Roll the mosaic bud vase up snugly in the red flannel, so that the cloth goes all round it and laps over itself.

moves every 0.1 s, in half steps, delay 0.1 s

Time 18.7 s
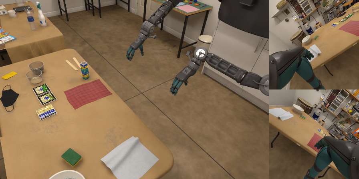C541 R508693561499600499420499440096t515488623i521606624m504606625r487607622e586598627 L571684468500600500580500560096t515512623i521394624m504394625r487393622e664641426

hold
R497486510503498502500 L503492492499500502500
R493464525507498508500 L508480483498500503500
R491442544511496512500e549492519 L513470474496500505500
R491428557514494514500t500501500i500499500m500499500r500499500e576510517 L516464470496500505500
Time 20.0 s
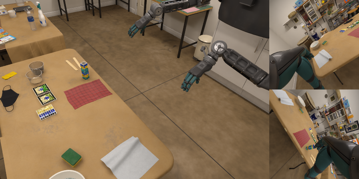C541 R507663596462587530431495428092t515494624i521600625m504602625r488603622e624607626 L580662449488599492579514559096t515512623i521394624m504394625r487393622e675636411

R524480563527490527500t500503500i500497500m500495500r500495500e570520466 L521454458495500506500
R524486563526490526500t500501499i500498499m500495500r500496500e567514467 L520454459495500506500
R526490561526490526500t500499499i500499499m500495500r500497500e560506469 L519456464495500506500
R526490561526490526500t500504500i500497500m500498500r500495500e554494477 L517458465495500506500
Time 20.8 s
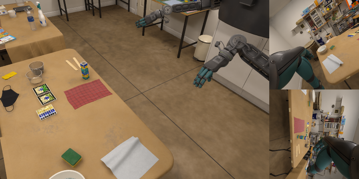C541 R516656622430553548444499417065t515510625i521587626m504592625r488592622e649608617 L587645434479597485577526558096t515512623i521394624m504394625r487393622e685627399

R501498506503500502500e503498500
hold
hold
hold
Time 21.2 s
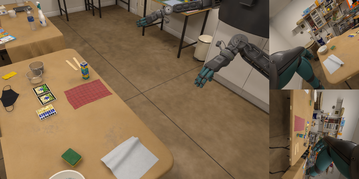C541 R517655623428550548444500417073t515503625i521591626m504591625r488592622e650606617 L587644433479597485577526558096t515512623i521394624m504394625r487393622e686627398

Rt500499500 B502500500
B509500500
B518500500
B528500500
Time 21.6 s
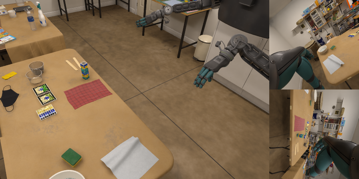C541 R515656622428550548444500417074t515502624i521591626m504591625r488592622e649606616 L586644432479597485577526558096t515512623i521394624m504394625r487393622e685627398

B537499500
B545499500
B552500500
B558500500
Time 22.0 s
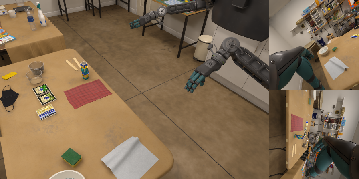C541 R502655613428550548444500417074t515502624i521591626m504591625r488592622e637606608 L573644423479597485577526558096t515512623i521394624m504394625r487393622e673627389

B564499500
B568499500
B570500500
B571500499
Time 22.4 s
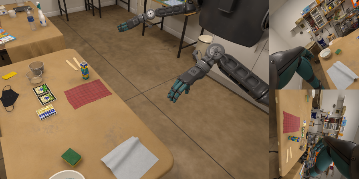C541 R480655596428550548444500417074t515502624i521591626m504591625r488592622e616606592 L551644406479597485577526558096t515512623i521394624m504394625r487393622e652627374

B572499499
B571499500
B569499500
B566500500
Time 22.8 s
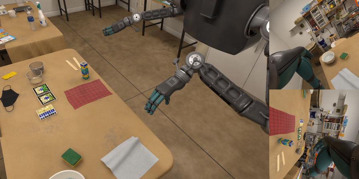C541 R456655578428550548444500417074t515502624i521591626m504591625r488592622e592606574 L526644388479597485577526558096t515512623i521394624m504394625r487393622e627627356

B561500500
B555499500
B548499500
B541500500
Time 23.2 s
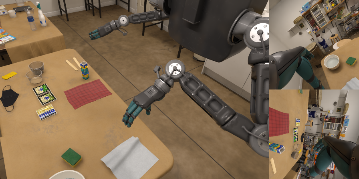C541 R433655562428550549444500417074t515502624i521591626m504591625r488592622e567606556 L504644372479597485577526558096t515512623i521394624m504394625r487393622e602627337

B533500500
B524500500
B515500500
hold
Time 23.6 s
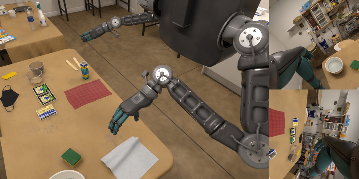C541 R425655556428550549444500417074t515502624i521591626m504591625r488592622e559606550 L496644366479597485577526558096t515512623i521394624m504394625r487393622e595627332

hold
hold
hold
hold
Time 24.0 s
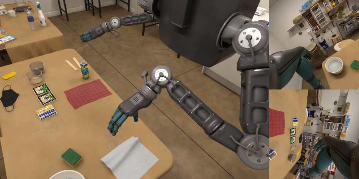C541 R425655556428550549444500417074t515502624i521591626m504591625r488592622e558606549 L496644366479597485577526558096t515512623i521394624m504394625r487393622e594627331

hold
hold
R500502500 L500502500
R500508500e500508500 L500508500e500508500
R500518500e500518500 L500518500e500518500
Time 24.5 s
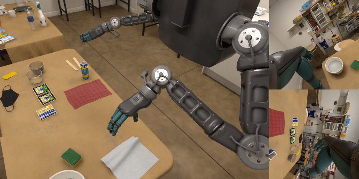C541 R425656556428550549444500417074t515502624i521591626m504591625r488592622e558606549 L495644366479597485577526558096t515512623i521394624m504394625r487393622e594627331

R500528500e500530500 L500528500e500530500
R500534500e500536500 L500534500e500536500
R500542500e500540500 L500542500e500540500
R500550500e499542502 L500550500e503542500
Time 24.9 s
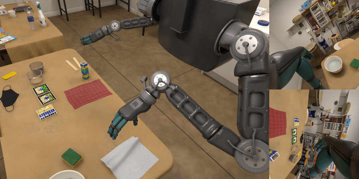C541 R425662556428550549444500417074t515502624i521591626m504591625r488592622e558611549 L495651366479597485577526558096t515512623i521394624m504394625r487393622e594632331

R500552500e497544500 L500552500e504544501
R500548500e500544500 L500548500e503544502
R500544500e500542500 L500544500e502542501
R500540500e500540500 L500540500e500542500
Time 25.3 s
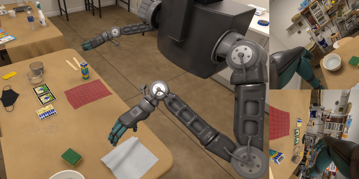C541 R425673556428550548444500417074t515502624i521591626m504591625r488592622e558620549 L495661366479597485577526558096t515512623i521394624m504394625r487393622e594641331

R500540500e500540500 L500540500e500542500
R500538500e500540500 L500538500e498542499
R502542501e500542500 L500542500e498542499
R502544501e500544500 L500544500e500542500
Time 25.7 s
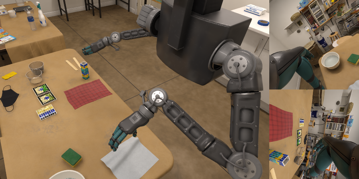C541 R425681556428550549444500417074t515502624i521591626m504591625r488592622e558629549 L495670366479597485577526558096t515512623i521394624m504394625r487393622e594650331

R500544500e500544500 L500544500e500542500
R500540500e500542500 L502540501e500542500
R500542500e500542500 L500542500e500542500
R500542500e500542500 L500542500e500542500
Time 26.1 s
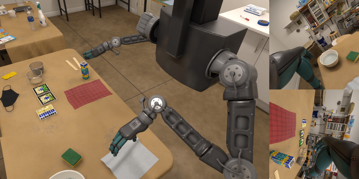C541 R425690556428550549444500417074t515502624i521591626m504591625r488592622e558638549 L495679366479597485577526558096t515512623i521394624m504394625r487393622e594659331

R500540500e500542500 L500540500e500542500
R500542500e500542500 L500542500e500542500
R500542500e500542500 L500542500e500542500
R500542500e499542502 L500542500e500542500
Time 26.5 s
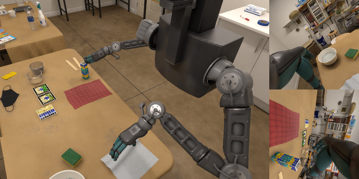C541 R425699556428550549444500417074t515502624i521591626m504591625r488592622e558647549 L495688366479597485577526558096t515512623i521394624m504394625r487393622e594668331

R500538500e500542500 L500540500e500542500
R499540502e500542500 L500540500e500542500
R500542500e500542500 L500540500e500542500
R500544500e500542500 L500542500e500542500
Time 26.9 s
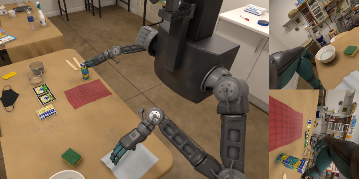C541 R425709556428550549444500417074t515502624i521591626m504591625r488592622e558658549 L495697366479597485577526558096t515512623i521394624m504394625r487393622e594679331

R500544500e500542500 L500544500e500542500
R500542500e500542500 L500542500e500542500
R500540500e500542500 L500540500e500542500
R500540500e500542500 L500540500e500542500
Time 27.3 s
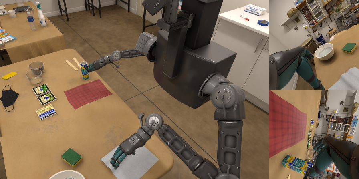C541 R425717556428550549444500417074t515502624i521591626m504591625r488592622e558665549 L495705366479597485577526558096t515512623i521394624m504394625r487393622e594686331

R500538500e500542500 L500540500e498542499
R500534500e503542500 L500534500e497542498
R500526500e503534500 L500526500e496536499
R500516500e503522500 L500516500e497522500
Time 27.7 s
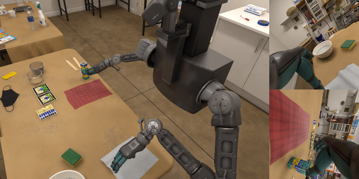C541 R425724556428550549444500417074t515502624i521591626m504591625r488592622e558673549 L495713366479597485577526558096t515512623i521394624m504394625r487393622e594694331

R500508500
hold
hold
hold
hold
